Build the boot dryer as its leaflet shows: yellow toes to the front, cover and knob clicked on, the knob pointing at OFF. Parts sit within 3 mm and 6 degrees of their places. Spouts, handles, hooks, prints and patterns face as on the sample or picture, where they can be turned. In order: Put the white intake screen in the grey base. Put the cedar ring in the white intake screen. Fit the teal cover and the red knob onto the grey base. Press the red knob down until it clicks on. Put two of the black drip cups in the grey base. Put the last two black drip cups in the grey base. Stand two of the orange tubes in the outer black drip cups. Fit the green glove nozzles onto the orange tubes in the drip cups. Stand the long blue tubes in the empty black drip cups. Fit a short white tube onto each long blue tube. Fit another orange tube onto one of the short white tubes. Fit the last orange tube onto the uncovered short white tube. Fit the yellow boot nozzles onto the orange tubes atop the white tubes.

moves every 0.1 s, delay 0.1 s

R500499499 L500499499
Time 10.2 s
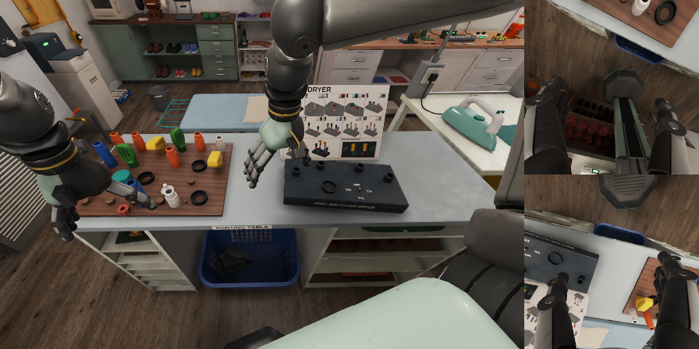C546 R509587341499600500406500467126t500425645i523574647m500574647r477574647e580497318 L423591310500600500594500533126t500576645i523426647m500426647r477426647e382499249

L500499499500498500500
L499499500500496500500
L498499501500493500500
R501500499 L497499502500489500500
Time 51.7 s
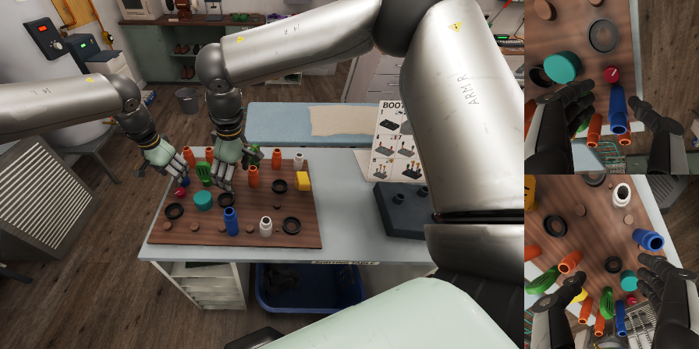C546 R480608353500600500449500414076t500452645i523546646m500546646r477546647e548511332 L427626369507599512404504528049t500534645i523467646m500467646r477467646e401532290

L499526497499490495500
L500528497499493497500
L500527498500496498500
L501524499
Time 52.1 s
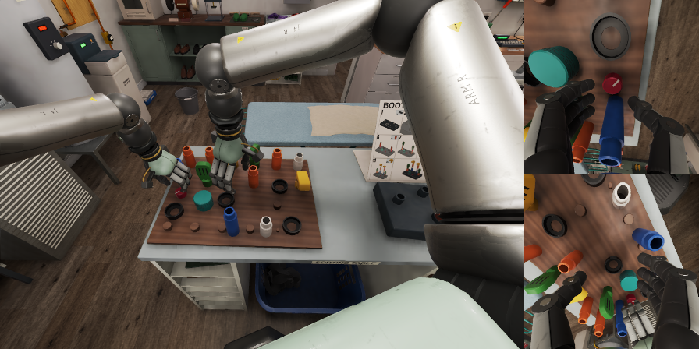C546 R480608353500600500449500414076t500452645i523546646m500546646r477546647e548511332 L426637368512599512402510515049t500534645i523467646m500467646r477467646e399541291

L500519499
L501512498
L501505499
hold
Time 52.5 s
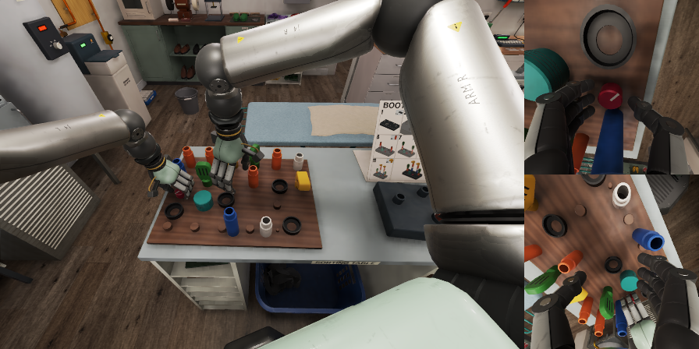C546 R480608353500600500449500414076t500452645i523546646m500546646r477546647e548511332 L426645368513598512402511515049t500534645i523467646m500467646r477467646e400545291

L500500499
hold
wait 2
L501498498t500497500i500503500m500503500r500503500
L502498497t500494500i500507500m500507500r500507500e504497502
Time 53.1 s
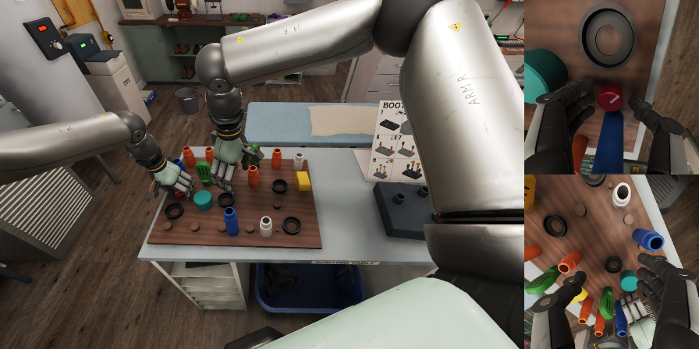C546 R480608353500600500449500414076t500452645i523546646m500546646r477546647e548511332 L426645368512598512402510515048t500534645i523467646m500467646r477467646e400545291

Lt500490500i500510500m500510500r500510500
Lt500499500i500501500m500501500r500501500
Lt500494499i500503500m500503500r500503500
Lt500501500i500502500m500501500r500502500
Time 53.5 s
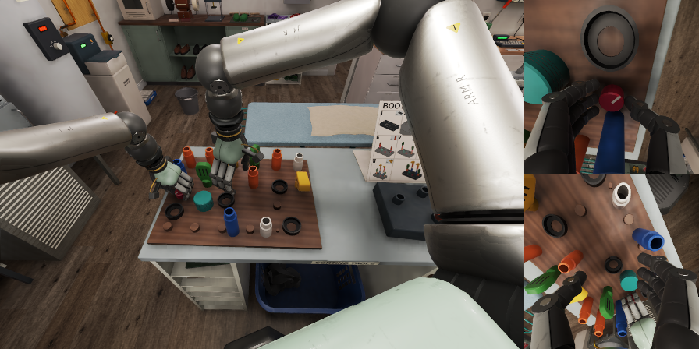C546 R480608353500600500449500414076t500452645i523546646m500546646r477546647e548511332 L427645368512598512402510515037t500528645i523473647m500473647r477474647e400544291

Li500505500m500501500r500505500
Lt500499500i500501500r500501500
Lt500493498i500502499m500504499r500502499
Lt500487496i500505498m500507498r500505498
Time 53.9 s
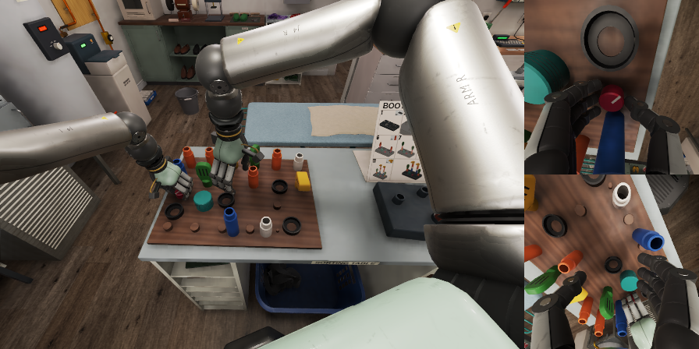C546 R480608353500600500449500414076t500452645i523546646m500546646r477546647e548511332 L427645368512598512402511515035t500527644i523477646m500474647r477477646e400544291

Lt500485496i500506498m500509498r500506498
L500498498t500488497m500510498
L500495498i500503499m500513497r500503499
L501491499500501500500i500503500m500515496r500503500
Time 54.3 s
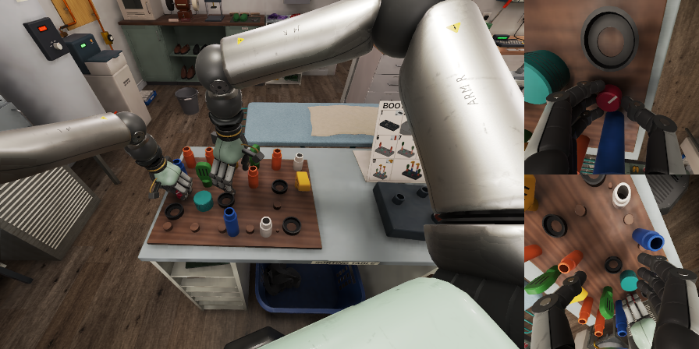C546 R480608353500600500449500414076t500452645i523546646m500546646r477546647e548511332 L427645368512598512402511515032t500521643i523482644m500472647r477482644e399543291

L501485498500502500500t500491497m500516496
L501481496500503500500
L500482493500507500500t500489497m500517496r500502500
L500483490500511500500
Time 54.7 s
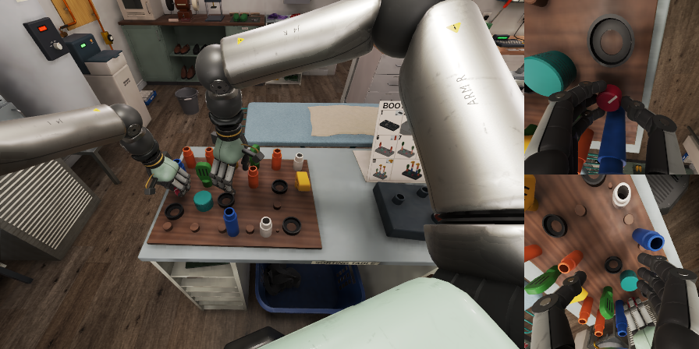C546 R480608353500600500449500414076t500452645i523546646m500546646r477546647e548511332 L427638367513598512403511521031t500522643i523484645m500472647r477484645e398539290

L500486488500515500500
L500488486500517500500i500502500m500518496r500503500
L501491485500518500500
L501490485500519500500t500490498i500501500m500514497r500501500
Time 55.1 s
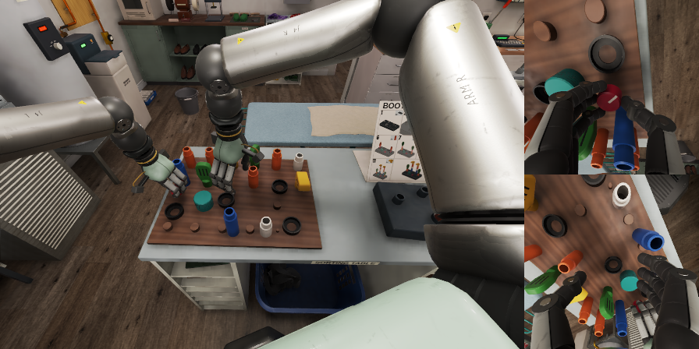C546 R480608353500600500449500414076t500452645i523546646m500546646r477546647e548511332 L427633361516598508411510543031t500522644i523485645m500473648r477485645e395534287

L500490484499519500500t500492498i500499500m500512497r500500499
L500490485499519500500t500494499i500498501m500511498r500498500
L501491484500519500500t500496499i500497501m500510498r500498500
L501490485500519500500t500497500i500497501m500509498r500497501e501488496
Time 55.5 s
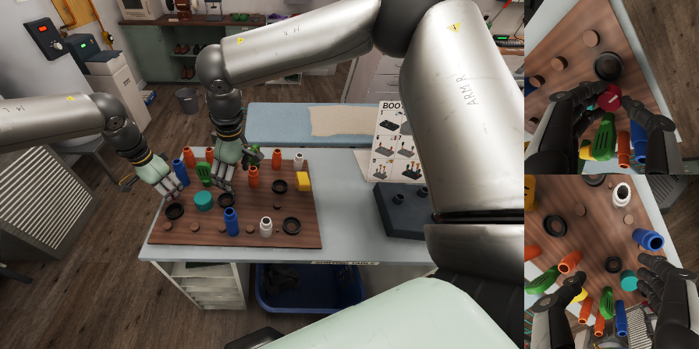C546 R480608353500600500449500414076t500452645i523546646m500546646r477546647e548511332 L427629355517598503426511567032t500523645i523483646m500472648r477484645e394529284

L501490485500519500500t500498500i500497501m500508498r500497501e502487496
L501490485500518500500t500499500r500497501
L500490485500518500500i500498500m500507498e498496497
L500490484500519500500e498497497
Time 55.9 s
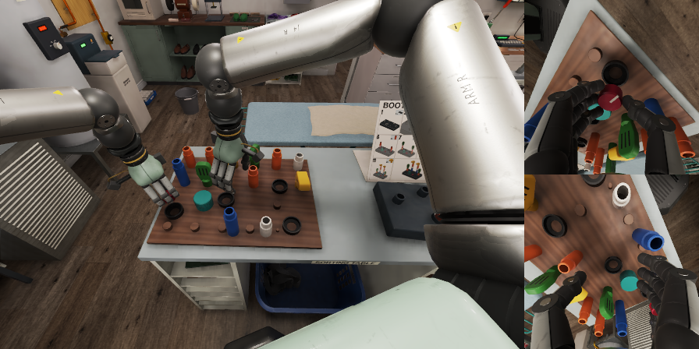C546 R480608353500600500449500414076t500452645i523546646m500546646r477546647e548511332 L427625349518598499448510585033t500524646i523481646m500474647r477481646e393524282

L500491485500519500500t500498499r500499500
R500499499 L501491485499518500500t500496498m500508498
R495502500 L501490484499518500500t500493498i500502500m500509498r500501500
R488505501 L501490485500519500500t500490497i500503499m500510498r500503499e500493497
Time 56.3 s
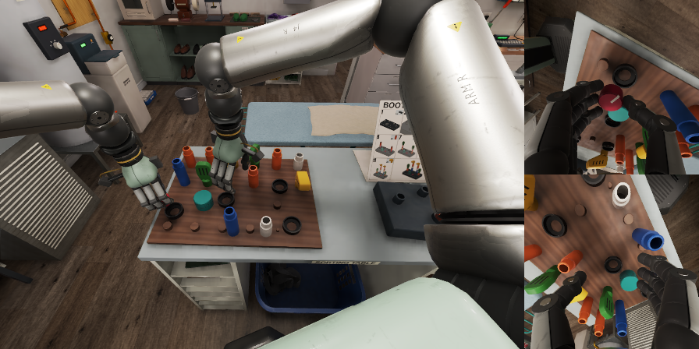C546 R479608353500600500449500414076t500452645i523546646m500546646r477546647e547511332 L427621342517598493474511596033t500525645i523480646m500474647r477480646e392520279

R478510502 L500491485500519500500t500486496i500505499m500512497r500505499e498497497
R469514503 L500491485500518500500t500487496e500495497
R462518504 L501490485500518500500t500489496m500512497e502491497
R458520505501501500500 L501490485500518500500t500493498i500499500m500511497r500500499
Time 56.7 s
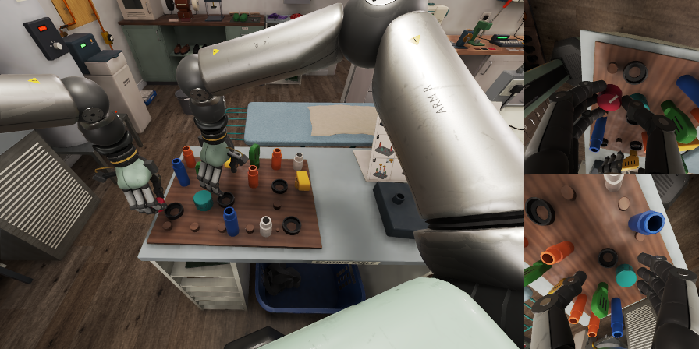C546 R467614355501600499449500414076t500452645i523546646m500546646r477546647e534516332 L427617336514598490501510599031t500522645i523484645m500473648r477484645e392517277

R460519505 L502490484500519500500t500495499m500510498r500499501
R466516504501500501500 L501491484500519501500t500497499i500497501m500509498r500497501e500498498
R475511503 L501490485500519501500t500498499
R484507501 L502490485499518500500
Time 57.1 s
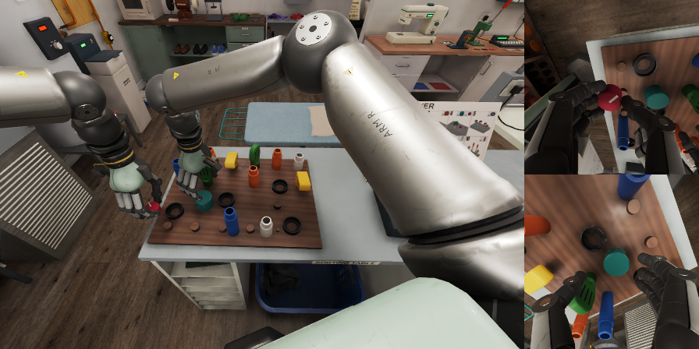C546 R452621357500600500448500415076t500452645i523546646m500546646r477546647e518524329 L427614330511598486529510595033t500523645i523482646m500473648r477482646e391514274

R494503500 L502490486499516500500t500498499i500498500m500508498
L502492488500515500500t500495499i500499500m500510498
L502494491500511500500t500492498i500501499m500511497r500501499
R501499499 L502496494500507500500t500489497i500503499m500512497r500503499
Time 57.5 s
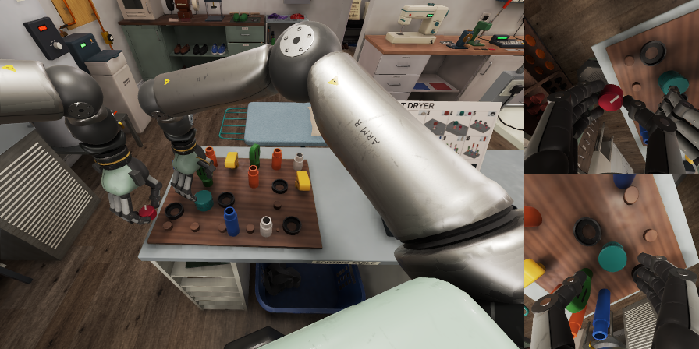C546 R449623357500600500448500415076t500452645i523546646m500546646r477546647e516525329 L427610325508598484549510587032t500524645i523481646m500474647r477482646e392510272

Li500503499
L501499498500501500500
Lt500492497i500501500m500510497
Lt500493498i500499500r500499500
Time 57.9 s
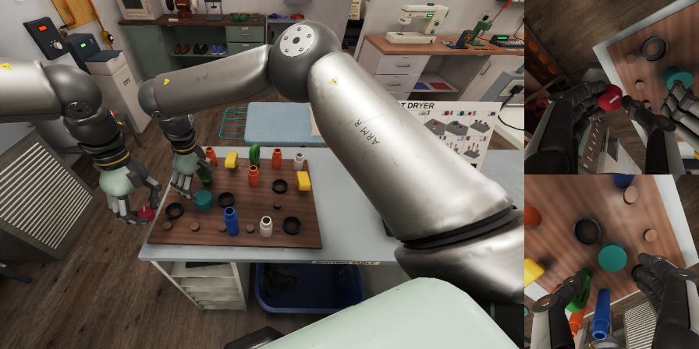C546 R449623357500600500448500415076t500452645i523546646m500546646r477546647e516525328 L427610324507598484552510585032t500523645i523483645m500473647r477484645e392509272

Lt500495499i500499501m500509498
Lt500496499i500498501r500498501
R502499499 L502499500
R503499499
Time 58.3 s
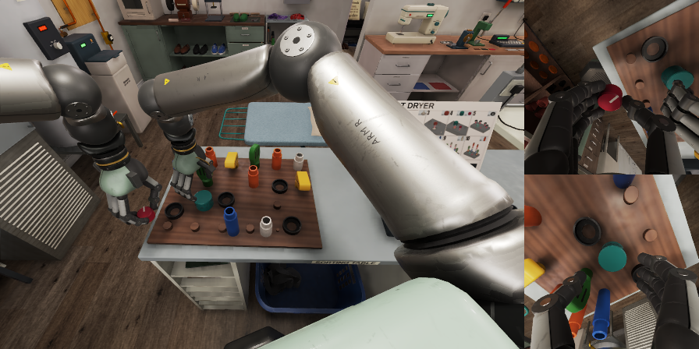C546 R449623357500600500448500415076t500452645i523546646m500546646r477546647e516525329 L427610324507598484551510585032t500523645i523482646m500473647r477482646e392509272

Lt500496499
L502499499
Lm500508498
Lt500496499r500499500
R501504499 Li500499500
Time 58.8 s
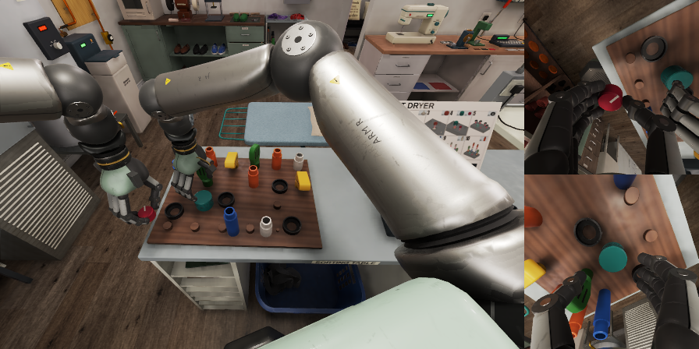C546 R450622357500600500448500415076t500452645i523546646m500546646r477546647e516525329 L427610324507598484551510585033t500524645i523482646m500473647r477482646e392509272

R501512499 Lt500497499
R501521498
R501526498 Lt500495499m500510498
R501526499 Lt500493498i500501499r500501499
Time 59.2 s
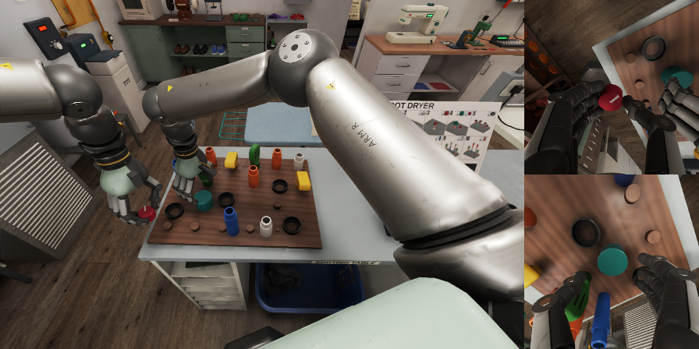C546 R449629357500600500448500415076t500452645i523546646m500546646r477546647e515531330 L427610324507598484551510585033t500524645i523481646m500474647r477481646e392509272

R501523499 Lt500491497i500502499m500511497r500502499
R501518499
R501512499
R501507499 Lt500491498i500502500m500512497r500502500
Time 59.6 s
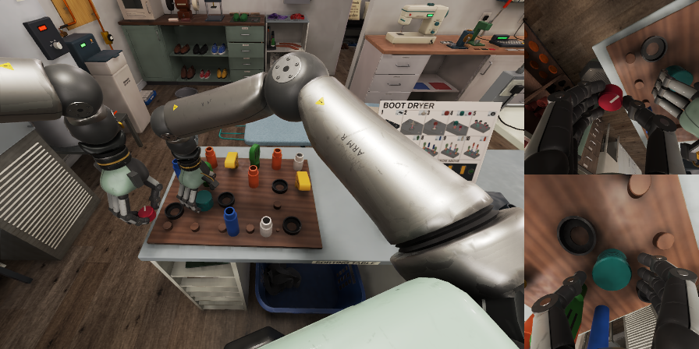C546 R449639357500600500448500415076t500452645i523546646m500546646r477546647e514536330 L427610324507598484551510585032t500524645i523482645m500474647r477483645e392509272

R501503499
hold
Lm500511497
Lt500494498i500499500m500510497r500499500
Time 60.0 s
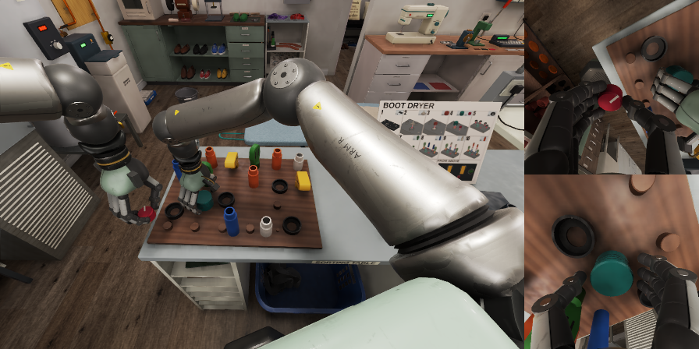C546 R449640357500600500448500415076t500452645i523546646m500546646r477546647e514537331 L427610324507598484551510585032t500523645i523483645m500473647r477483646e392509272

Lt500496499i500497501m500509498r500498501
Lt500497499m500508498r500497501
Li500497501
Lt500497499r500498500
Li500499500m500509498r500499500
Lt500494499i500501500m500510498r500501500
Rt500504500i500496500m500496500r500496500 L499498498t500492497i500502499m500511497r500502499
R501500499t500507500i500493500m500493500r500493500 L495496497t500490497i500503499
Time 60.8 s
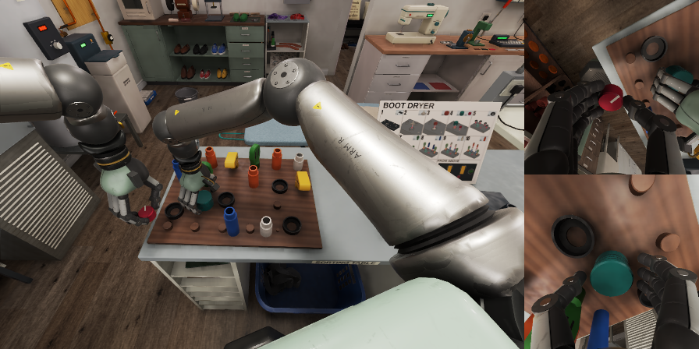C546 R449640357500600500448500415075t500453645i523545646m500546646r477546647e514537330 L427610324507598484552510585032t500524645i523481646m500474647r477482646e392509272

R500500499t500510500i500490500m500490500r500490500 L489493495t500491498m500509498
Rt500512500i500489500m500489500r500489500 L483489493500500501500t500492498i500501500m500511497
Rt500511500i500488500m500488500r500488500 L480487492
Ri500488500m500492500r500488500 L479487491499500501500t500494498m500510497
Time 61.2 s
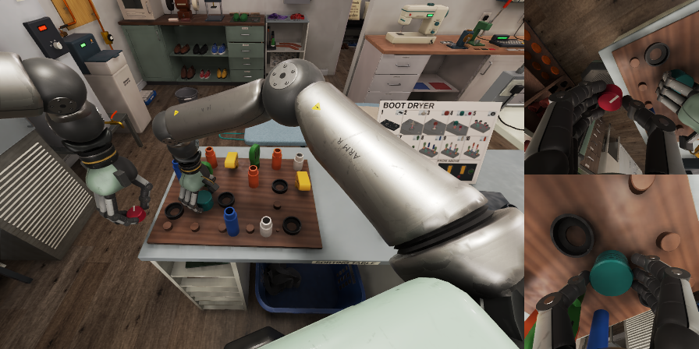C546 R449640357500600500448500415056t500462645i523533647m500537647r477534647e513537330 L420606322507598484551511585032t500523645i523483645m500473647r477483645e389507267

Rt500505499i500499500m500497500r500499500 L482489493i500499501m500509498
Rt500516496i500497499m500490498r500497499 L487492495t500495499r500499501
Rt500528491i500492497m500484496r500492497 L493495496i500499500
Rt500529491i500488497m500481496r500488497 L498497498500500501500t500496499
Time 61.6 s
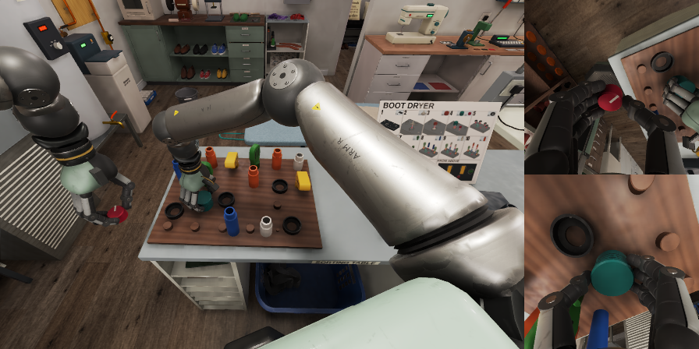C546 R449640357500600500448500415054t500465644i523529646m500538647r477530646e513537330 L414603320506598483551511585032t500524645i523482646m500473647r477482646e387505264

Rt500530490i500486496m500477495r500485496 Li500499500
Lt500497499m500508498r500499500
R501497499i500486497
R501493499 Li500499500
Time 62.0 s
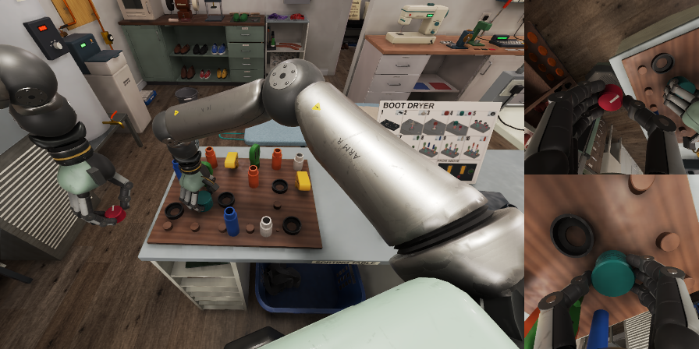C546 R449640357500600500448500415054t500466644i523529646m500537647r477530646e513537330 L413603320506598483551512585033t500524645i523482646m500474647r477481646e387505264

R501487499e498491497 Lt500495499m500509498
R502481498 Lt500493498i500501500m500510498r500501500
R502472494 Lt500491497m500511497r500502499
R502465490 Li500502499
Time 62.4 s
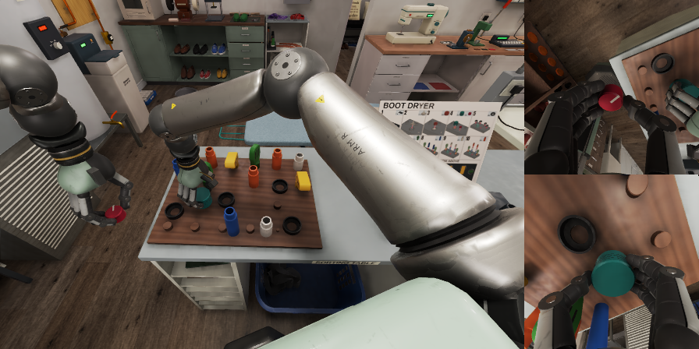C546 R449632356500600500448500415054t500466644i523529646m500537647r477530646e515531330 L414603320506598483551512585032t500524645i523482646m500474647r477482646e387505264

R503459487 Lt500492498
R503454482
R503455481 Lt500492498r500501500
R503459482
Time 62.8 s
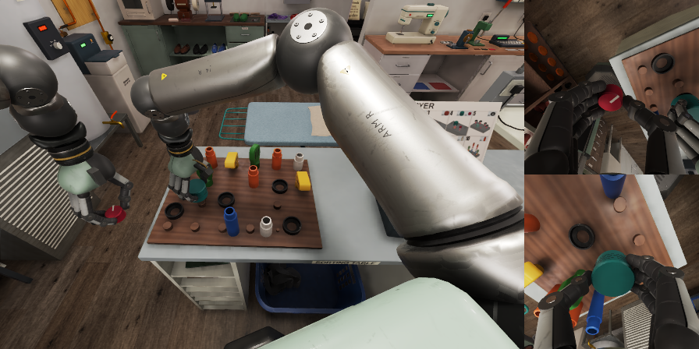C546 R449614349500600500448500415054t500466644i523529646m500537647r477530646e519519328 L414603320506598483551512585032t500524645i523483645m500474647r477483645e387505264

R502469486
R502478490
R502487494 Lm500510498
R501494497 Lt500493498r500499500
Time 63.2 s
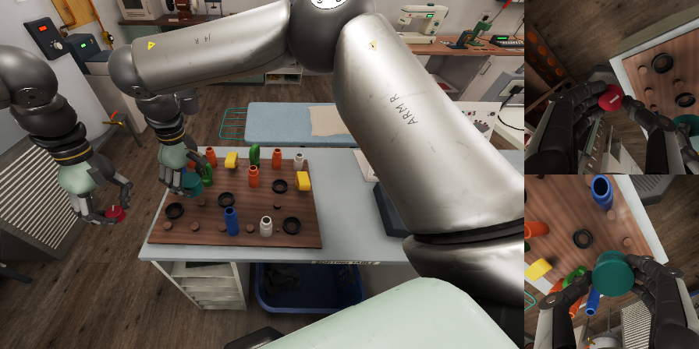C546 R450604345500600500448500415054t500466644i523529646m500537647r477530646e521513326 L413603320506598483551512585032t500524645i523483645m500474647r477484645e387505264

R501498499500499500500
Re496498497 Lt500494499i500499501m500510498
hold
Lm500511497
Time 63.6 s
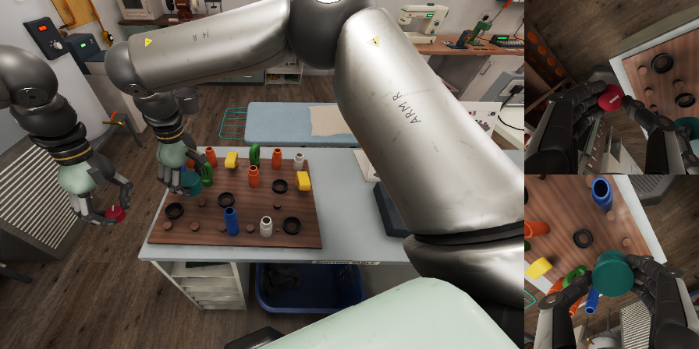C546 R450604345500600500449500414054t500466644i523529646m500537647r477530646e521512325 L414603320506598483551512585032t500524645i523482646m500474648r477483645e387505264

Lm500509498
Lt500496499i500499500m500508498r500499501 B499498499
Lt500497499i500498500m500507498r500498501 B498492495
B496484489
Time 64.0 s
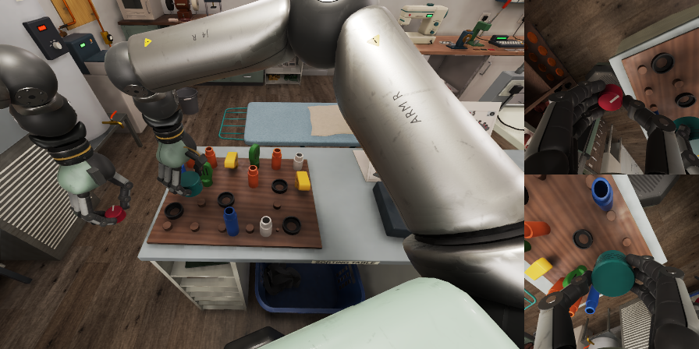C546 R450604345501600500449501414054t500466644i523529646m500537647r477530646e522512325 L414603320506598483551512585033t500524645i523481646m500474647r477482646e388505264

Lt500498499 B494475484
Lt500496499 B492467479
Lt500493498i500501500m500509498r500501500 B490459474
Lt500490497i500503499m500510498r500502499 B488453469
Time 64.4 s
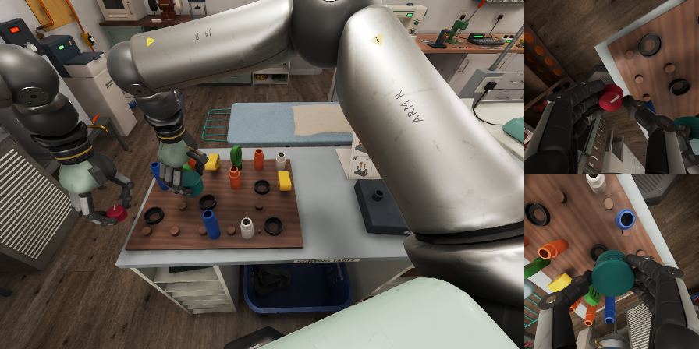C546 R451604345500600500449500414054t500466644i523529646m500537647r477530646e522512325 L414603320506598483551512585033t500525645i523480646m500474647r477481646e388505264

Lt500490497r500503499 B486447465
Lr500502499 B484442462
Lt500493498m500510498 B483438459
Lt500494498r500499500 B482435457
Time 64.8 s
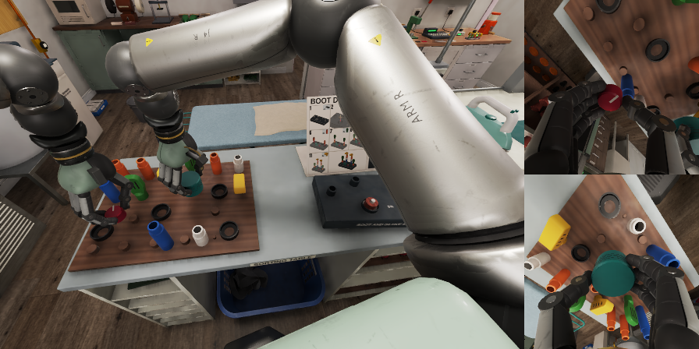C546 R450604345500600500449500414054t500466644i523529646m500537647r477530646e522512325 L414603320506598483551512585032t500523645i523483645m500473648r477483645e388505264

Lt500495499i500499501m500509498 B481432455
B481432456
Lt500496499 B482432455
B482434456
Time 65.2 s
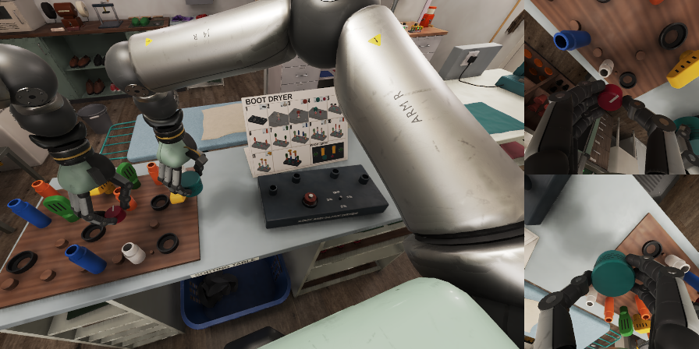C546 R450604345500600500449500414054t500466644i523529646m500537647r477530646e520512325 L414603320505598483551512585032t500524645i523482646m500473648r477483645e387505263

Lt500496499i500499500m500508498r500499501 B483436458
Lt500497499 B483439460
B485443463
Lr500499500 B486448465
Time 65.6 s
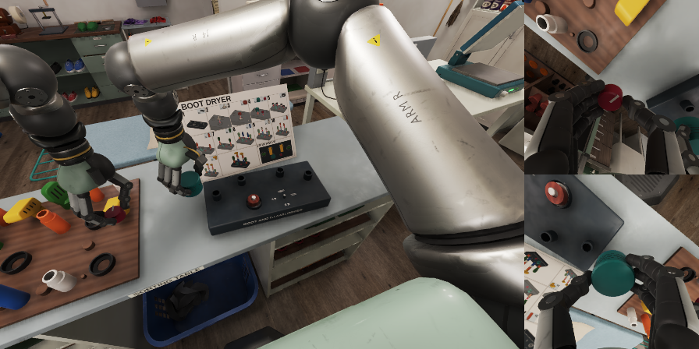C546 R450604345500600500449500414054t500466644i523529646m500537647r477530646e520512325 L413603320505598483551512585033t500524645i523481646m500474648r477481646e387505263

Lt500495499m500509498 B488455470
Lt500494499i500501500m500510498r500501500 B490461474
Lt500493498 B492469480
B494477485
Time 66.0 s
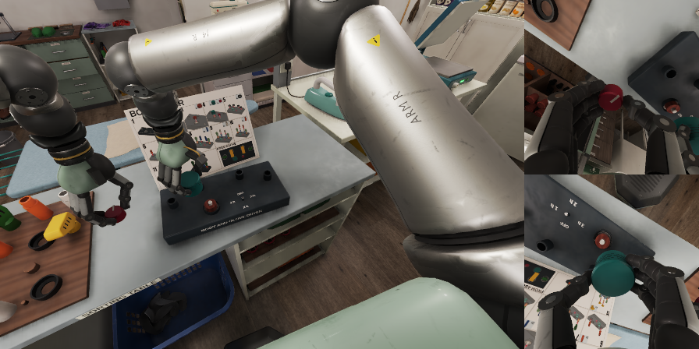C546 R449604345500600500449500414054t500466644i523529646m500537647r477530646e519512325 L413602320505598483551512585032t500524645i523482646m500474648r477482646e386505264

Lm500508498 B496485490
Lt500496499i500499500m500507498r500499500
Lt500497499
Lr500498500
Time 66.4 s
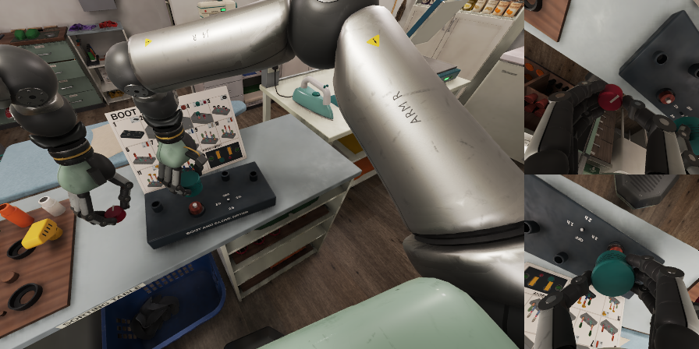C546 R449604345500600500449500414054t500466644i523529646m500537647r477530646e520512325 L413602320505598483551512585033t500524645i523481646m500474648r477482646e386505264

Lr500499500
Lt500494499i500501500m500509498r500501500
Lt500491497i500502499m500510497r500503499
Lt500490497i500503499m500511497
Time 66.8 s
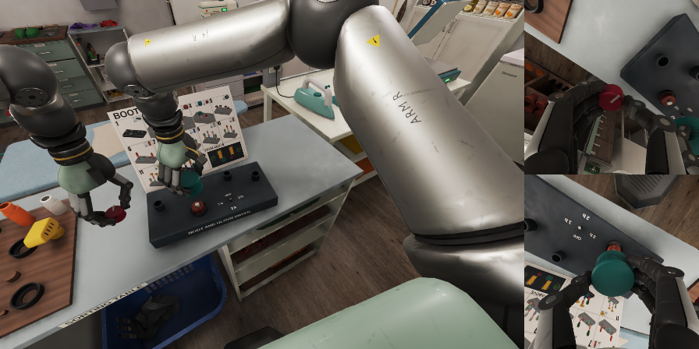C546 R450604345500600500449500414054t500466644i523529646m500537647r477530646e521512325 L414603320506598483551512585032t500524645i523482646m500474647r477482646e387505264

Lt500491497i500502499
Lt500492498m500510498
Lt500493498
Li500499500m500511497
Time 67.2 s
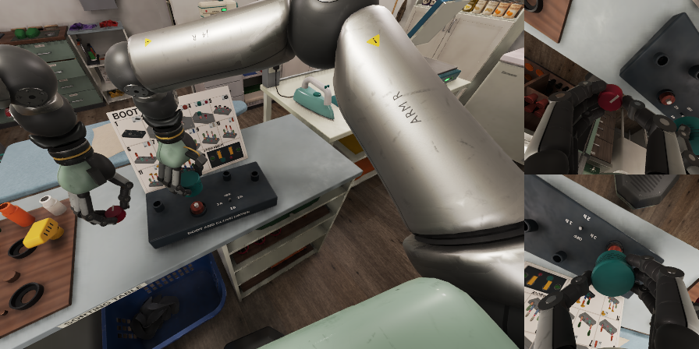C546 R450604345500600500449500414054t500466644i523529646m500537647r477530646e521512325 L414603320506598483551512585032t500523645i523483645m500473648r477483645e387505264

Lm500510497r500499500
Lt500494499
Lm500511497
Lt500493498m500512497
Lt500492498i500501500r500501500
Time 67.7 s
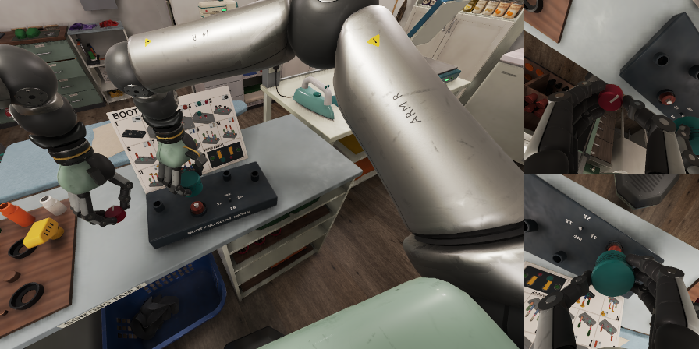C546 R450604345500600500449500414054t500466644i523529646m500537647r477530646e521512325 L414603320506598483551512585032t500524645i523483645m500474647r477483645e387505264

Lt500493498m500511497
Lm500510497
Lt500494498i500499500m500509498r500499500
R502500499
R501507498501500501500 Lt500495499i500498501
R500516497 Li500499501m500510498
R501524496502499501500 Lt500493498i500501500m500511497
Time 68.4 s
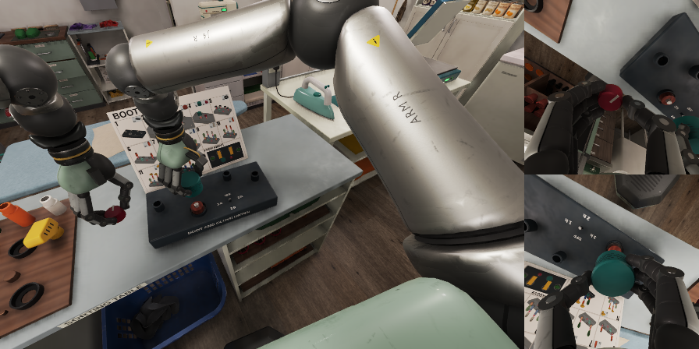C546 R450606345500600501449501414054t500466644i523529646m500537647r477530646e521514326 L414603320506598483551512585032t500524645i523482646m500474647r477482645e387505264

R501528497502499502500 Lt500493498i500501500
R501526497 Lt500494498m500509498
R501523498501500501500
R501518498 Li500499500
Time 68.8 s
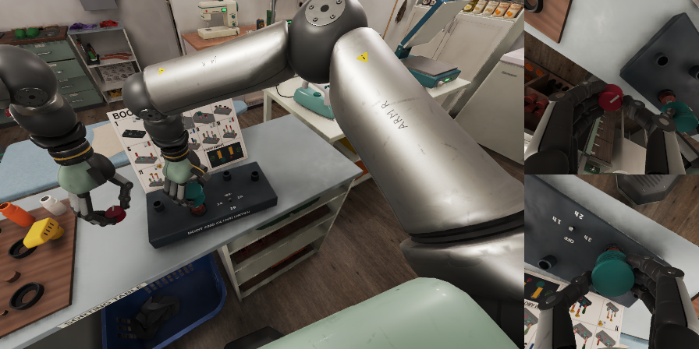C546 R449618344498600503449501414054t500466644i523529646m500537647r477530646e521520329 L413603320506598483551512585032t500524645i523482646m500474647r477482645e387505264

R501515499 Lt500495499
R501512499
R502511499
R502512499
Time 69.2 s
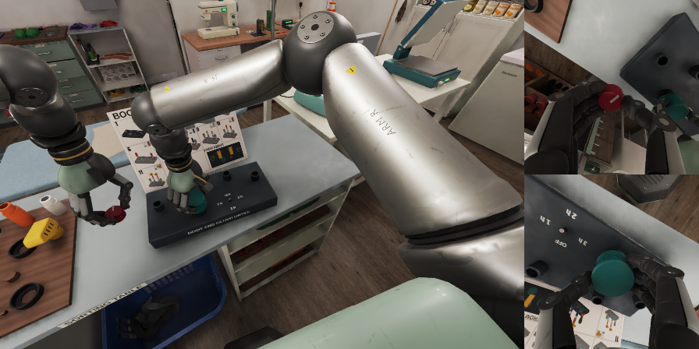C546 R449624344498600503449502414054t500466644i523529646m500537647r477530646e520524330 L414603320506598483551512585032t500524645i523482646m500474647r477482645e387505264

R502512500
R501510500
R501507499
R501503499t500529491i500487497m500476494r500486497
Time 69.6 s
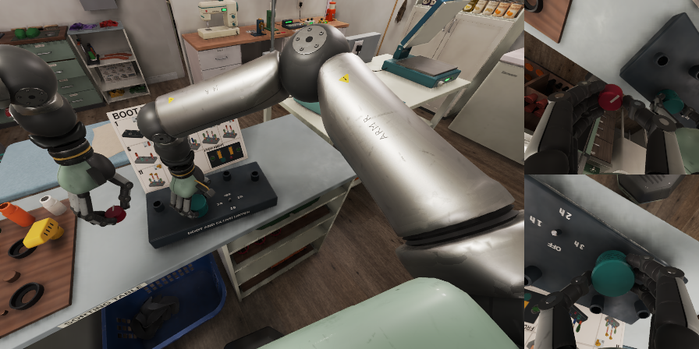C546 R449629344498600503449502414054t500466644i523529646m500537647r477530646e519527331 L414603320506598483551512585032t500524645i523481646m500474647r477482645e387505264

hold
R502501499
hold
hold
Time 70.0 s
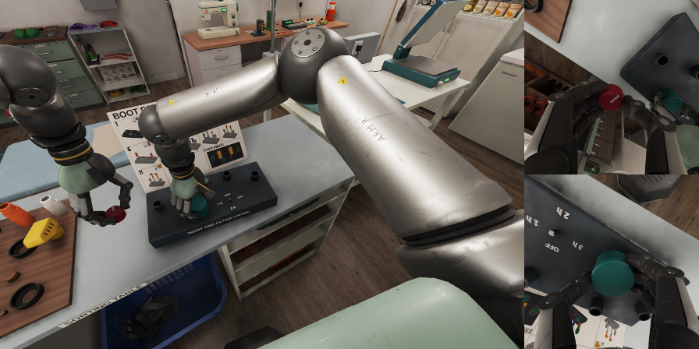C546 R449630344498600503449502414053t500466644i523528646m500537646r477530646e519528331 L413603320506598483551512585032t500524645i523481646m500474647r477482645e387505264

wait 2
R502502498
R502505498
R501507499e496503499
R502510499
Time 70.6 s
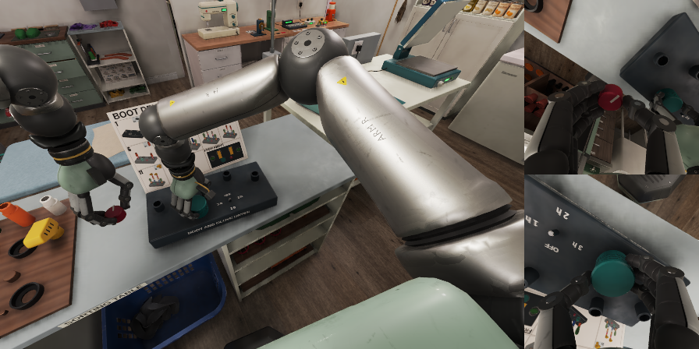C546 R449630344497600504449502414053t500466644i523528646m500537646r477530646e519528331 L413603320505598483551512585032t500524645i523481646m500474647r477482645e387505264

R502512498
R502513498t500531490m500480497
hold
hold
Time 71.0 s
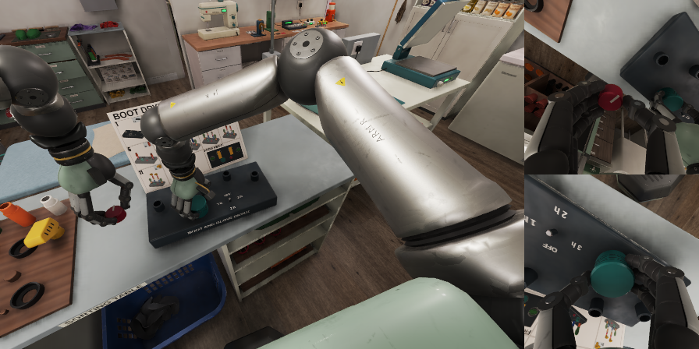C546 R448631345497600504449501414053t500465644i523527645m500536645r477529646e518528332 L413603320505598483551512585032t500524645i523481646m500474647r477482645e387506265

R502510498
R502507498
R502504498
R502501498
